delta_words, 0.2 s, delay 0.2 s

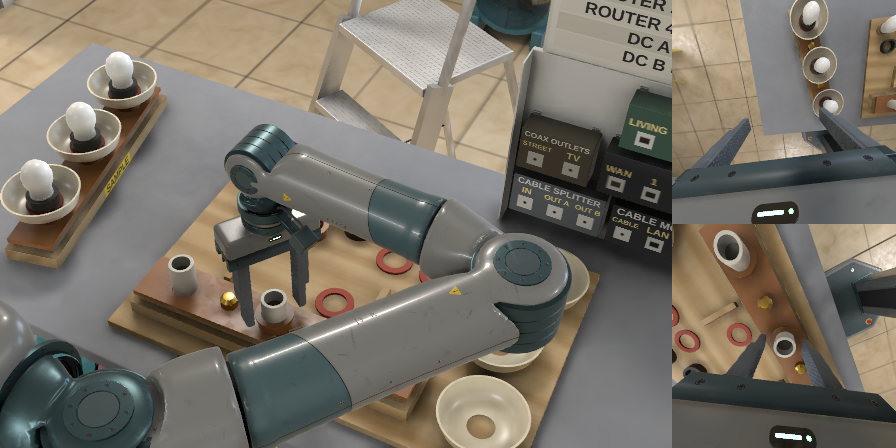R -92 972 840, 0 100 0, -89 0 -46, 66. L -591 713 1193, 0 100 0, 91 0 -43, 128. Base. Camera 1917, 0 70 72, 100 1 0

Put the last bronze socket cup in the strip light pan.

R right 7 up 47 away 35 ccw 41 L right 0 B500500500
